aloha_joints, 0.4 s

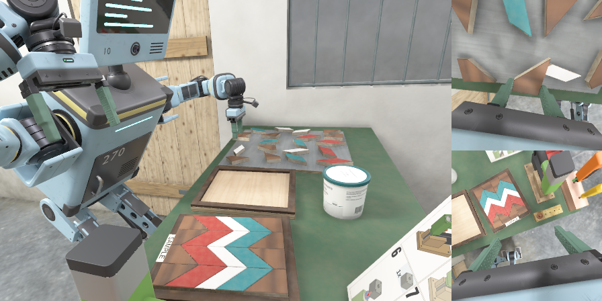R joints 163 66 -77 120 -70 115 -123, 399 -332 331, 33 -8 -94, -1 -100 8, 110. L joints 135 93 -93 130 93 -95 39, 362 425 71, 0 0 -100, 2 -100 0, 53. Torso joints 265. Base. Camera 814 -640 444, -41 84 -36, 91 41 -7
[2.358, 1.621, -1.630, 2.269, 1.631, -1.661, 0.674, 0.49, 2.849, 1.148, -1.343, 2.092, -1.221, 2.010, -2.142, 1.00, 0.265, 0.000, 0.000, 0.000]

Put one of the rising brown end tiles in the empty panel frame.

[2.341, 1.368, -1.618, 2.342, 1.667, -1.627, 1.047, 0.46, 2.848, 1.149, -1.342, 2.092, -1.221, 2.010, -2.143, 1.00, 0.265, 0.000, 0.000, 0.000]
